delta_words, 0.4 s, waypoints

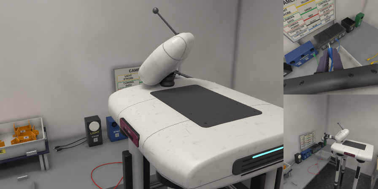R 112 414 1368, 13 58 80, 99 -8 -9, 11. Base. Camera 838, -1 32 95, 100 3 0

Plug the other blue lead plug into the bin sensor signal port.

R left 1 up 5 near 1 tipaway 1 close 11 B500500500
